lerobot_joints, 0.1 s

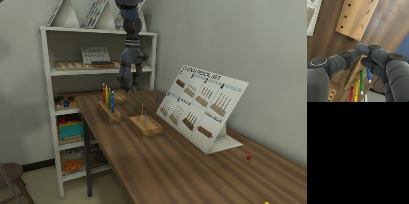R joints 120 30 -119 118 -67 16 -15, 671 -117 179, 1 0 -100, -99 -16 -1, 0, tips 0 -10 176, 15 5 175, -15 16 178. Torso joints 628. Base. Camera 178 -846 412, 62 72 -32, 77 -64 5
{"j1.pos": 119.8, "j2.pos": 30.5, "j3.pos": -119.0, "j4.pos": 117.9, "j5.pos": -66.8, "j6.pos": 15.6, "j7.pos": -15.2, "grip.pos": 0, "thumb_x.pos": 0.0, "thumb_y.pos": -9.7, "thumb_z.pos": 175.6, "index_x.pos": 15.2, "index_y.pos": 5.3, "index_z.pos": 174.8, "middle_x.pos": -15.2, "middle_y.pos": 16.4, "middle_z.pos": 178.1, "t1.pos": 627.6, "forward.pos": 0.0, "left.pos": 0.0, "turn_left.pos": 0.0}

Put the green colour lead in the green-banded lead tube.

{"j1.pos": 121.4, "j2.pos": 27.9, "j3.pos": -116.6, "j4.pos": 117.9, "j5.pos": -67.7, "j6.pos": 18.7, "j7.pos": -12.2, "grip.pos": 0, "thumb_x.pos": 0.0, "thumb_y.pos": -8.1, "thumb_z.pos": 174.9, "index_x.pos": 15.2, "index_y.pos": 2.7, "index_z.pos": 173.5, "middle_x.pos": -15.2, "middle_y.pos": 17.0, "middle_z.pos": 178.3, "t1.pos": 627.8, "forward.pos": -0.2, "left.pos": 0.2, "turn_left.pos": 0.0}
